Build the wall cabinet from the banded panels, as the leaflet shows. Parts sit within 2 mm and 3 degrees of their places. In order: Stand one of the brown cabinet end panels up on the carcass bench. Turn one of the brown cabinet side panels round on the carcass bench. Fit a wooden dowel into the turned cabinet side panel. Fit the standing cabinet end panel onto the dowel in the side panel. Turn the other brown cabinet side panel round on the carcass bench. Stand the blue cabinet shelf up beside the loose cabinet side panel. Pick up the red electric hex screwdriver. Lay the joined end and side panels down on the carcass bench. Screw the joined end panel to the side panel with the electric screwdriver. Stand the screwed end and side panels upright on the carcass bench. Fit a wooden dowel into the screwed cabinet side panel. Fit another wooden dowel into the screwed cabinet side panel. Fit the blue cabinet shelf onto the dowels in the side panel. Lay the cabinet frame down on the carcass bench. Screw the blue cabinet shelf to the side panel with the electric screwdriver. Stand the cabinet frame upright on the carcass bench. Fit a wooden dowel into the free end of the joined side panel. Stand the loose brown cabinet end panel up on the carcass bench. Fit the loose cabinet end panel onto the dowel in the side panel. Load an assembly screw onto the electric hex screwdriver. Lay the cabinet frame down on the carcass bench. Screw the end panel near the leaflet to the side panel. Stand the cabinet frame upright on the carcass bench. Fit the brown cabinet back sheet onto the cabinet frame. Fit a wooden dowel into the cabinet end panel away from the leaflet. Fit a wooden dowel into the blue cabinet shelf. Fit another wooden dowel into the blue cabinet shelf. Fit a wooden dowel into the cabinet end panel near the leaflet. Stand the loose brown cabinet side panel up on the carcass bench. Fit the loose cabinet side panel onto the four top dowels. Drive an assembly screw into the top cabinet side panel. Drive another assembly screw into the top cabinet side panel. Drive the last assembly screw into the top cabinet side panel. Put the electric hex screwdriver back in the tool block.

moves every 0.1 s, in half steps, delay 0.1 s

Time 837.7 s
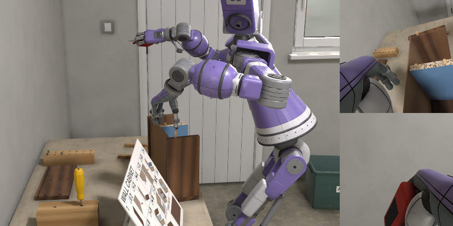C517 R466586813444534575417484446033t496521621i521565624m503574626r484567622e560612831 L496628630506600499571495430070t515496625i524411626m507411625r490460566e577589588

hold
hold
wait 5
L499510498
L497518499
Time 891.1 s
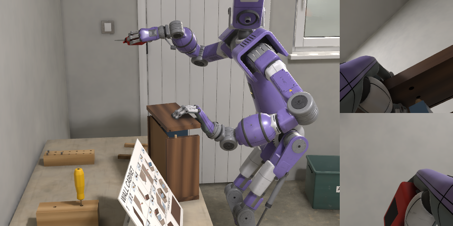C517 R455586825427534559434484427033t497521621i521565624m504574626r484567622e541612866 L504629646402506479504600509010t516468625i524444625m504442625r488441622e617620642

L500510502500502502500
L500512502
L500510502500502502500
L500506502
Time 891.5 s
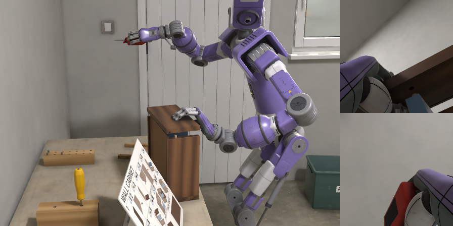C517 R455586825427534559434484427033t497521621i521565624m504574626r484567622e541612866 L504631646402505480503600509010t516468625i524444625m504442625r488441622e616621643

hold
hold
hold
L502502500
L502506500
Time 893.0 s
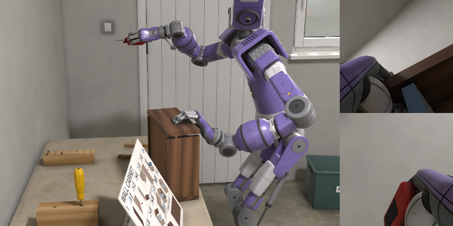C517 R455587825427534559434484427033t497521621i521565624m504574626r484567622e541612866 L504634647402503480502600508010t516468625i524444625m504441625r488441622e615624644

hold
Li500519491
hold
L502510498
L502518498502500498500
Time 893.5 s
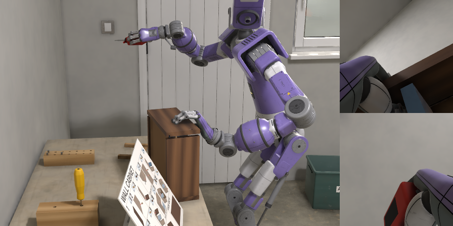C517 R455587825427534559434483427033t497521621i521565624m504574626r484567622e541612866 L504634647402503480502600508010t515467625i519443625m504441625r487440622e615624644

L502524498
L502530496t506463481m501510496
L502534496t505464482i501523490r502511495
L502536496t505464481m500513494r501507498
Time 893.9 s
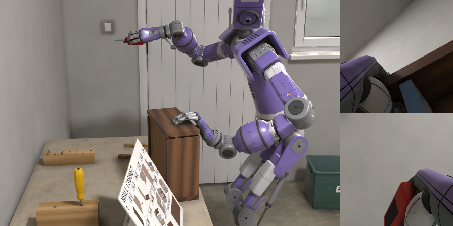C517 R455586825427534559434483427033t497521621i521565624m504574626r484567622e541612866 L504636647402502480501600507010t515464624i519439625m504438626r487437622e614625645

L502534496
L502532496505500491500t505467482r501508497
hold
hold
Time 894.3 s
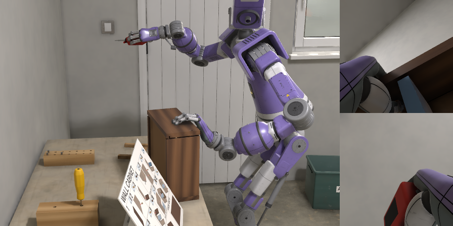C517 R455587826427534559434483427033t497521621i521565624m504574626r484567622e541612866 L504637647402501480500600506010t515459623i515435626m503434627r487433623e614626645

L501518494t504476488i505524491m501513495r501507498
L501506494t501492497i502508499m501505499r500503500
L499496494t500501500i499499500m500499500r500499500
L500488496i497498500r500498500
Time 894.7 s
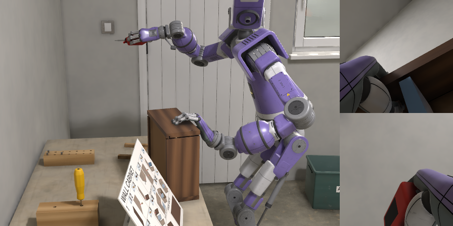C517 R455587825427534559434484427033t497521621i521565624m504574626r484567622e541612866 L504636647402504480502600507012t516461623i517435627m504434627r487433623e615625644

Lt499500499i498497500m499497500r500497500
L500492498t499499499i499497500m500497500r500497500
L500496500t499503499i500495499m500495500r500495500
Lt499510499i501493499m501492499r500493499
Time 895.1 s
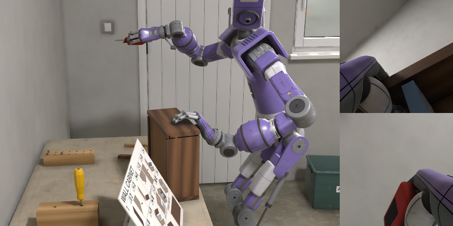C517 R455586825427534559434483427033t497521621i521565624m504574626r484567622e541612866 L504635646402505480503600509021t515468624i515432627m503431627r487430623e615623644

Lt500511500i503496499m501496499r500496499
Lt500509500m501500499r500501499
L504502502t500501501i505504500m501505500r500505500
L522500504t501494500i503503500m500502500
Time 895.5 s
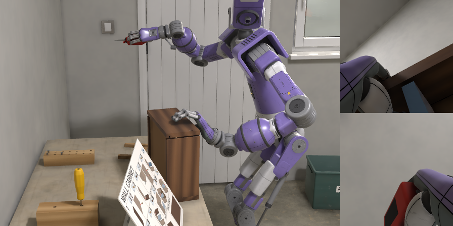C517 R455586825427534559434483427033t497521621i521565624m504574626r484567622e541612866 L504635646402505480503600509036t515479624i518427625m504427626r487426622e615623644

L543498508t502480496i502510498m500504498
L564498514t500498500i501502500m500502500e536464497
L578494517t499505501i500499500
L582482516496498502500t499508502i500496501
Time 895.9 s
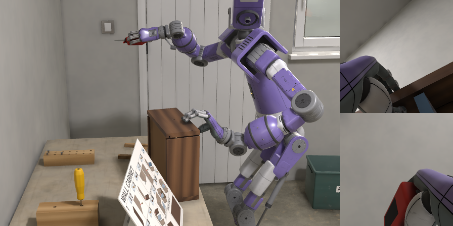C517 R455587825427534559434484427033t497521621i521565624m504574626r484567622e541612866 L515635649402506480504600509024t515471623i521434625m504431625r487430622e621618643

L580472515494494503500t500505501
L563444508490486503500t500502500
L538418498486478501500t500499500
L495418484496476496500
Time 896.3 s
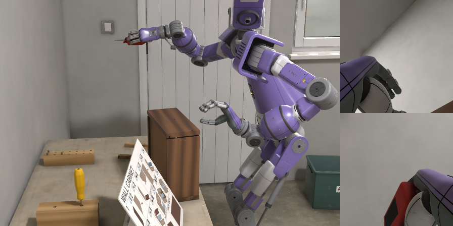C517 R455586825427534559434483427033t497521621i521565624m504574626r484567622e541612866 L530625651404503473503600503031t515477625i521431625m504431626r487430622e634607646

L455432474509480493500t500499500
L425460469521490490500e464512477
L406484467531496487500e430512458
L398496463533496487500e415508452
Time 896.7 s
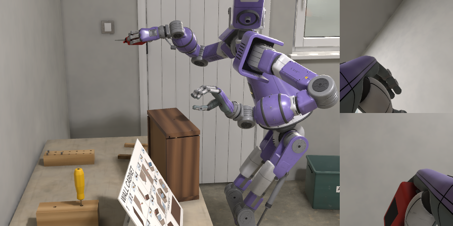C517 R455586825427534559434483427033t497521621i521565624m504574626r484567622e541612866 L519613645408513463508599513030t515476625i521431625m504431626r487430622e635606646

L396496464533496487500e403498453
L398496465533498487500e399474453
L396496464535498487500e391454456
L398496465535496485500
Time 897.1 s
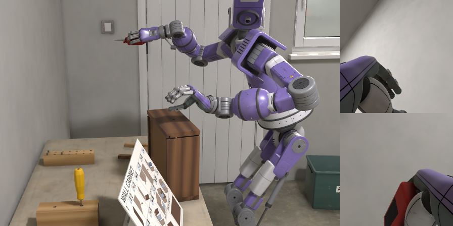C517 R455587825427534559434484427033t497521621i521565624m504574626r484567622e541612866 L497613637411531467518591537030t515476625i521431625m504431626r487430622e614604636

L403494469533496483500
L414488482528496477500
L430482499521496472500
L451476517517496468500
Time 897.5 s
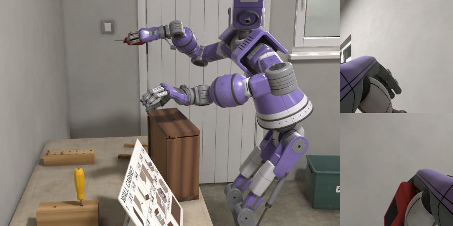C517 R455586825427534559434484427033t497521621i521565624m504574626r484567622e541612866 L477612633418550474529577557030t515476625i521431625m504431626r487430622e593590630

L471474531511498465500
L486474542507500463500
L494476547505500463500
L497474549503500464500
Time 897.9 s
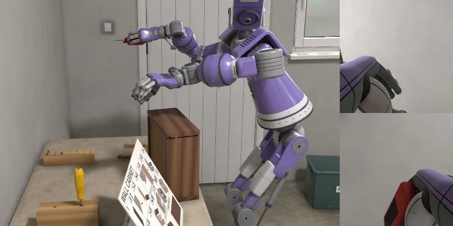C517 R455586825427534559434484427033t497521621i521565624m504574626r484567622e541612866 L472607640434572478547562563030t515476625i521431625m504431626r487430622e582577631

L497476551503500464500e460434522
L497476551503502464500e458434528
L497476551502502462500e457432534
L497476549502500462500
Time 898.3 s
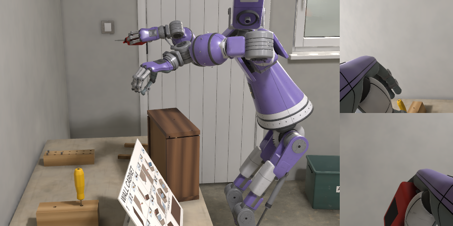C517 R455586825427534559434484427033t497521621i521565624m504574626r484567622e541612866 L472602652456588480563546563030t515476625i521431625m504431626r487430622e574563636

L497476551502500462500
L497478551503502464500
L501484550503504466500
L509494555505508465500
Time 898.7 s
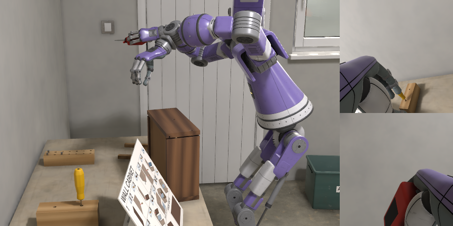C517 R455586825427534559434484427033t497521621i521565624m504574626r484567622e541612866 L472598663482597481574526563030t515476625i521431625m504431626r487430622e564549646

L519510556507514469500
L533530551510524479500
L544546544513530487500
L552558539515532493500
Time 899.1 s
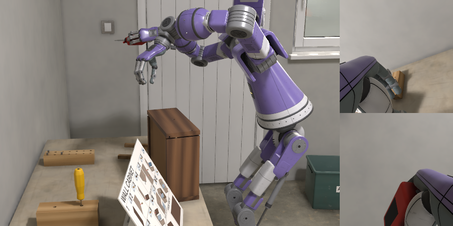C517 R455587825427534559434483427033t497521621i521565624m504574626r484567622e541612866 L478602675500599488585507552030t515476625i521431625m504431626r487430622e560545650

L551564533516532498500
L547568530514530501500
L538570524512524499500e523554466
L523562514506514499500
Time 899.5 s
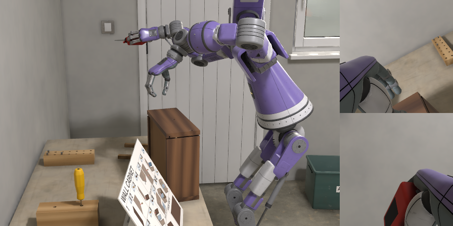C517 R455586825427534559434483427033t497521621i521565624m504574626r484567622e541612866 L489616683500600498595501532030t515476625i521431625m504431626r487430622e567554642

L507544505502506500500
L502524502
hold
L500500498
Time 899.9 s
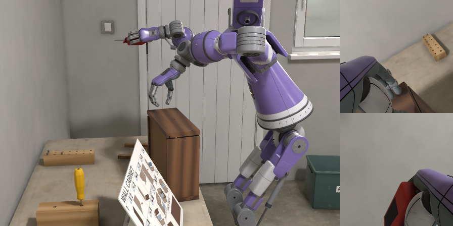C517 R455586825427534559434484427033t497521621i521565624m504574626r484567622e541612866 L491624684500600500596500527030t515476625i521431625m504431626r487430622e568559639

hold
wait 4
L498500500
hold
L500500500
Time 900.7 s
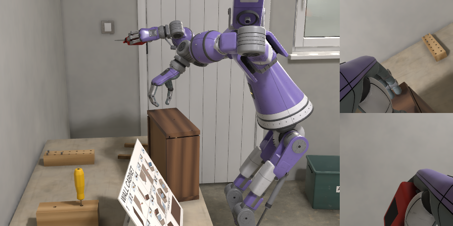C517 R455586825427534559434484427033t497521621i521565624m504574626r484567622e541612866 L491624684500600500596500528030t515476625i521431625m504431626r487430622e568559639

hold
L502508498
L502522496502498500500
L500528498
L500524500500500502500
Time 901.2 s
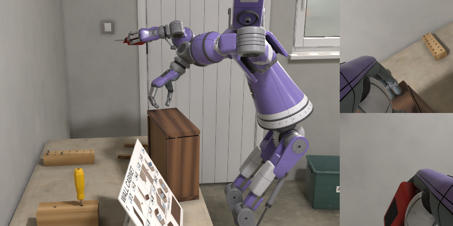C517 R455586825427534559434483427033t497521621i521565624m504574626r484567622e541612866 L491627684500600500596499528030t515476625i521431625m504431626r487430622e568560639

L500522500
L502520500
L502526498
L502532498t501500500
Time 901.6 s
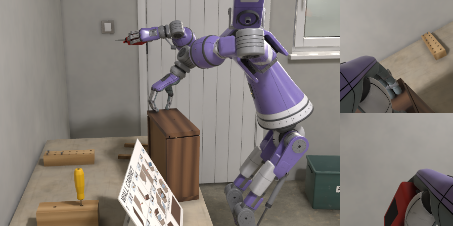C517 R455586825427534559434483427033t497521621i521565624m504574626r484567622e541612866 L491630684499600500596501528030t514476624i521431625m504431626r487430622e567561639

L502538496
L502544496m500499500
L504546496
Lt501497500i500502500m500501500r500505500
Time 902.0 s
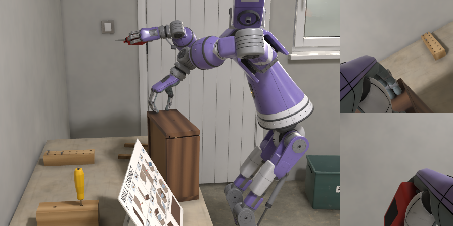C517 R456586825427534559434483427033t497521621i521565624m504574626r484567622e541612866 L490631684499600501596501528030t514477624i521432625m504431625r487430622e566562639

Lt501494500i500504500m500502500r500507500
hold
Li500503499
L503534494
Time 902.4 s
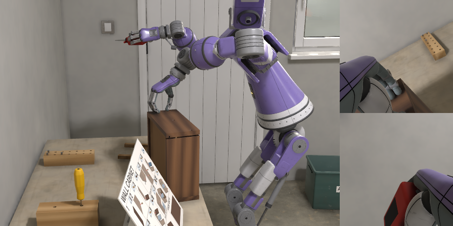C517 R456586825427534559434483427033t497521621i521565624m504574626r484567622e541612866 L490631684499600501596501528030t514477624i520432625m504433625r487436622e566562639

L503516494
L503494492
L505472485
L511462467t501495499i500502500r500494500
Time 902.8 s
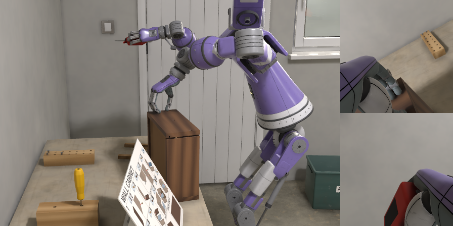C517 R455587825427534559434484427033t497521621i521565624m504574626r484567622e541612866 L491631684501600501596499528024t515473624i521434624m504433625r487437622e567562639

L520478436t500504501i501496501m500497501
L524494417
L517502444
Li500499500
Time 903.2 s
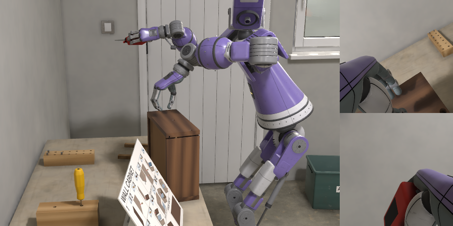C517 R455586825427534559434483427033t497521621i521565624m504574626r484567622e541612866 L494626671499600501596500528027t515473624i521432625m504431625r487431622e580569633

L500500502
L500500502
hold
R502498498 L502500498
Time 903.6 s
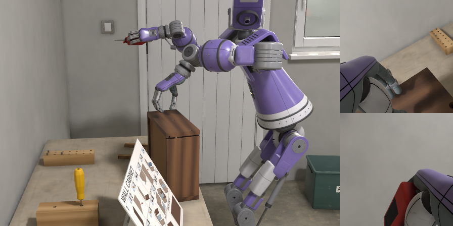C517 R455586825427534559434483427033t497521621i521565624m504574626r484567622e541612866 L495626669500600500596500528030t515475625i521431625m504430626r487431622e581571632

L506500479
L514502453
L521502428
L524502413
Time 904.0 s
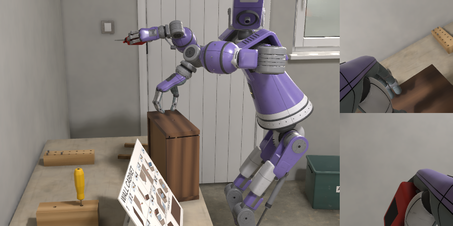C517 R455586825427534559434483427033t497521621i521565624m504574626r484567622e541612866 L496626664500600500596500528030t515475625i521431625m504430626r487431622e585576631

L526502411
L526502411
L528502411498500498500
L528502411e525546510
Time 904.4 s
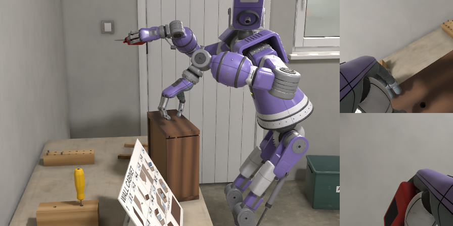C517 R455586825427534559434483427033t497521621i521565624m504574626r484567622e541612866 L502626645499600501596500528030t515475625i521431625m504430626r487431622e596596631

L521510428e521530508
L516520452
L508524475
L501524492
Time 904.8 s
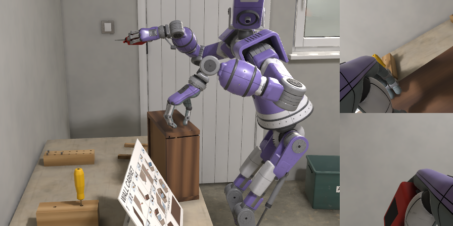C517 R455586825427534559434483427033t497521621i521565624m504574626r484567622e541612866 L507628629500600500596500528030t515475625i521431625m504430626r487431622e601604633

L500524500
L500530500
L500538500
L500546498t501500500
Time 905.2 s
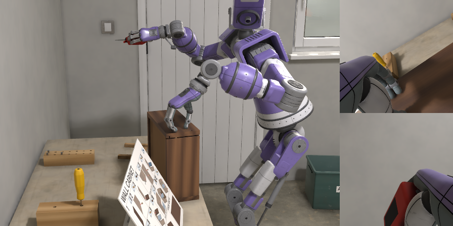C517 R456586825427534559434483427033t497521621i521565624m504574626r484567622e541612866 L507630628499600500596501528030t514476624i521431625m504431625r487431622e601605633

L502546498
Lm500499500
L502544500t502499501
Lt503499501
Li500499501
L502546498
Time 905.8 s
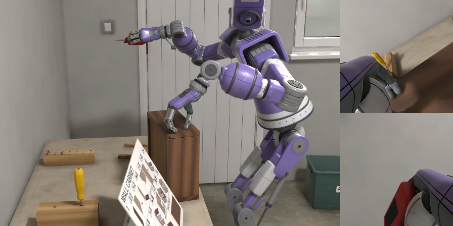C517 R456586826427534559434483427033t497521621i521565624m504574626r484567622e541612866 L507631628499600500596501528031t513477624i521431625m504431625r487431622e601605633

Lt504498501
L504548498
L504550498
hold
Lt505498502
hold
Li500499501
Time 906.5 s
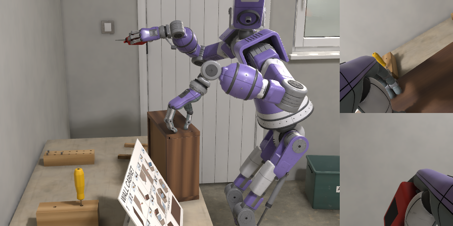C517 R456586826427534559434483427033t497521621i521565624m504574626r484567622e541612866 L507631628499600500596501528030t514476624i521431625m504430625r487431622e602606633

Lt506498501
Lt506499501
hold
L502538500
L502520500
L500498504t507499500i500499500
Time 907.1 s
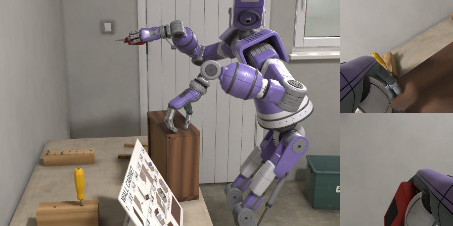C517 R456586826427534559434483427033t497521621i521565624m504574626r484567622e541612866 L507631628500600500596500528029t514475625i521431626m504430625r487431622e601605633

L497478510
L489470535t500501499
L480482566t496501499i500501499
L476496585t495501499
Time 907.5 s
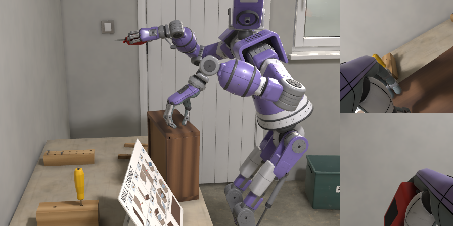C517 R455586825427534559434483427033t497521621i521565624m504574626r484567622e541612866 L506627632500600500596500528029t520474625i521430626m504430625r487431622e600603632

L474502587
L474502589
L474502589
L474502587e448404503
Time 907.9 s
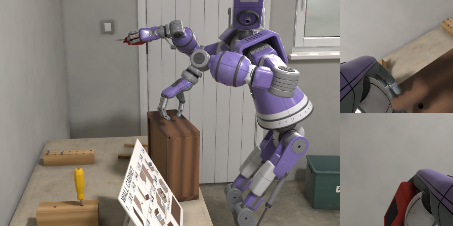C517 R455586825427534559434483427033t497521621i521565624m504574626r484567622e541612866 L500627651500600499596500528029t515475624i521431625m504430625r487431622e593590630

L474502587e435408514
L474502589
L474500587
L479506574
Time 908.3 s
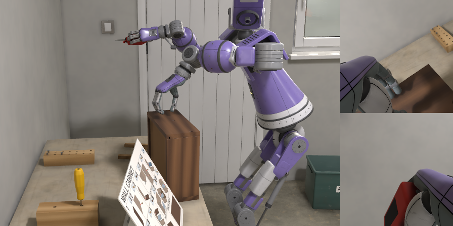C517 R455586825427534559434484427033t497521621i521565624m504574626r484567622e540612866 L495627670501600499596500528030t515475624i521431625m504430625r487431622e580569633

L484514560
L489520535
L497526514
L500524502
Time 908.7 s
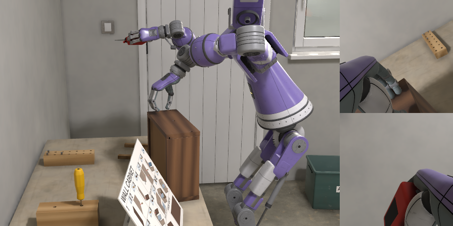C517 R455586825427534559434483427033t497521621i521565624m504574626r484567622e541612866 L491630683500600500596500528030t515475624i521431625m504430625r487431622e567559640

L502522498
L502532496t500500501
L502540496i500499501
L502544496
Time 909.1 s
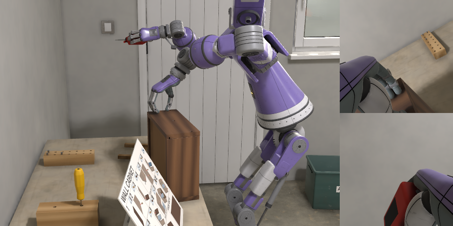C517 R456586825427534559434483427033t497521621i521565624m504574626r484567622e541612866 L491631684499600500596501528030t514476624i521431625m504431625r487431622e566559640

Lm500500501
Lt503500502
hold
Li501498501
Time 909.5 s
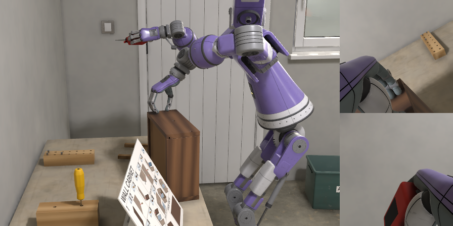C517 R456586825427534559434483427033t497521621i521565624m504574626r484567622e541612866 L490631684499600501596500528029t513476624i520432625m504431625r487431622e565559640

R490504497494502497500 L503528492t504500501i501498501
R482514496487506493500 L503506492
R475522494479510492500 L503480494i501498500
R475524494473514491500 L502450496t502501500i500498500
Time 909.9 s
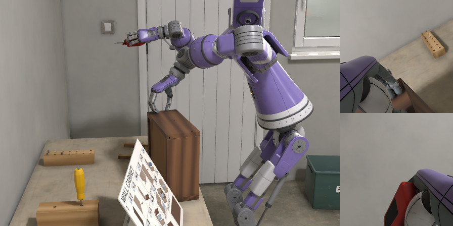C517 R453589825430541558431481430033t497521621i521565624m504574626r484567622e539613865 L491631684501600500596499528030t516475625i522431626m504431626r487431622e566559640

R478528496471514487500 L514434483498498502500t499500500i499500500
R476530496471514487500 L530438461498496500500t498500499
R473530494473514489500 L544454438498496500500
R473532494471514487500 L557466420498494500500i500501499m500500499e585590460
